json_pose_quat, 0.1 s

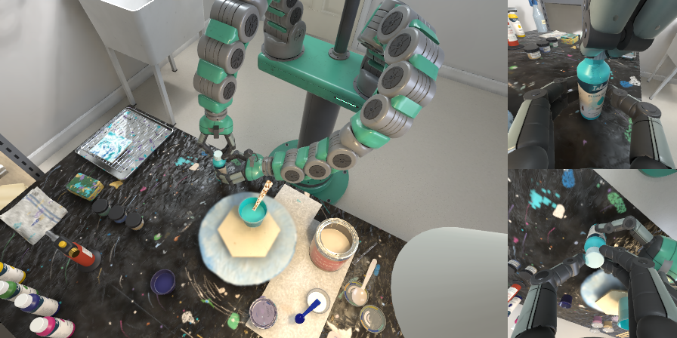R 662 -57 894, 15 0 -99, -65 75 -10, 19, tips 0 -17 145, 12 18 146, -12 19 146. L 660 -50 822, 42 -87 -28, -90 -43 0, 33, tips 0 25 145, 12 -24 146, -12 -25 146. Camera 1022 360 1592, -45 -34 -83, -59 81 -1
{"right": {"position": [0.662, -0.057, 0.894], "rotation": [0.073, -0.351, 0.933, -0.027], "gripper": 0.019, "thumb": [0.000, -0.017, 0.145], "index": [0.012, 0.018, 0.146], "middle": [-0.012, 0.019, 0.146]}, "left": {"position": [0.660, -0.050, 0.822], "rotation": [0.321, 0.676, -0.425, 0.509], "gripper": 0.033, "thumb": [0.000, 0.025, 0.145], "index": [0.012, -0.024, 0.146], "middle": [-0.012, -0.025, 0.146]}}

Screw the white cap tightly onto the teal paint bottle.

{"right": {"gripper": 0.004, "thumb": [0.000, -0.001, 0.138], "index": [0.012, 0.005, 0.142], "middle": [-0.012, 0.006, 0.141]}, "left": {"gripper": 0.018, "thumb": [0.000, 0.008, 0.139], "index": [0.012, -0.011, 0.142], "middle": [-0.012, -0.012, 0.143]}}
